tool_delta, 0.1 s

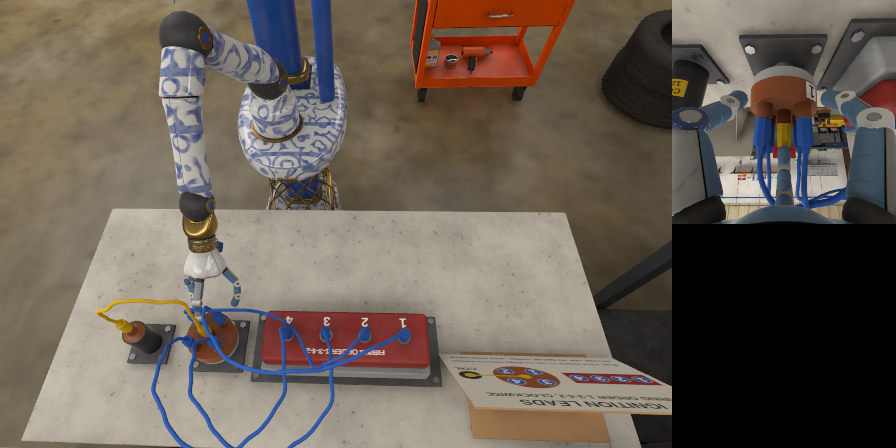R -324 882 320, -2 78 -63, 85 -32 -42, 92, tips 0 -54 147, 47 27 146, -47 27 146. Base. Camera 1014, -3 85 52, 100 3 0

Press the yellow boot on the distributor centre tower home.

R502498507501502500501t500500500i500500500m500500501 B500500500
